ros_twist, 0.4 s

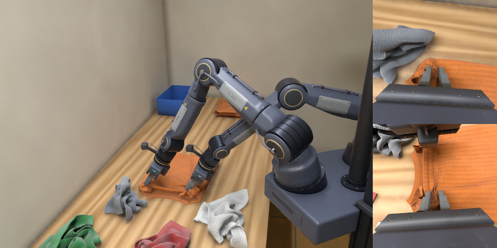R 372 417 33, 32 44 -84, 80 -59 0, 20. L 477 561 34, 32 44 -84, 81 -59 0, 19. Base. Camera -675 774 809, 86 -29 -41, -35 -94 -5

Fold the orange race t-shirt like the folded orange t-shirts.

right_twist: {linear: {x: -0.006, y: 0.005, z: 0.001}, angular: {x: 0.00, y: 0.00, z: 0.00}}
right_gripper: {position: 0.011}
left_twist: {linear: {x: -0.007, y: 0.005, z: 0.000}, angular: {x: 0.00, y: -0.02, z: 0.00}}
left_gripper: {position: 0.012}
cmd_vel: {linear: {x: 0.000, y: 0.000}, angular: {z: 0.000}}
